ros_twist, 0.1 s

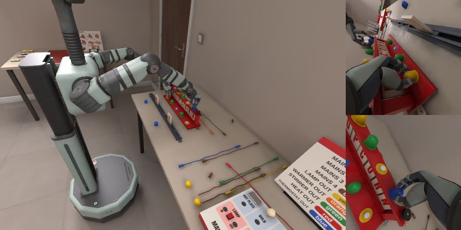R 678 -106 137, 7 -2 -100, 94 34 5, 26, tips 11 18 104, 21 55 106, 5 58 106, -8 36 47. L 628 227 40, 26 1 -97, 0 100 1, 17, tips 14 -23 105, 21 -53 105, 4 -51 105, -9 -36 47. Base. Camera 152 -857 714, 36 72 -60, 91 -40 7

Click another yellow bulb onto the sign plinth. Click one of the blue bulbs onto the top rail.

right_twist: {linear: {x: 0.000, y: 0.000, z: 0.000}, angular: {x: 0.00, y: 0.00, z: 0.00}}
right_gripper: {position: 0.040}
right_thumb: {thumb_x: 0.002, thumb_y: 0.023, thumb_z: 0.000}
right_index: {index_x: 0.000, index_y: 0.000, index_z: 0.000}
right_middle: {middle_x: 0.000, middle_y: 0.000, middle_z: 0.000}
right_ring: {ring_x: 0.000, ring_y: -0.002, ring_z: 0.013}
left_twist: {linear: {x: 0.000, y: 0.000, z: 0.000}, angular: {x: 0.00, y: 0.00, z: 0.00}}
left_gripper: {position: 0.002}
left_thumb: {thumb_x: 0.000, thumb_y: 0.000, thumb_z: 0.000}
left_index: {index_x: 0.000, index_y: 0.000, index_z: 0.000}
left_middle: {middle_x: 0.000, middle_y: 0.000, middle_z: 0.000}
left_ring: {ring_x: 0.000, ring_y: 0.000, ring_z: 0.000}
cmd_vel: {linear: {x: 0.000, y: 0.000}, angular: {z: 0.00}}
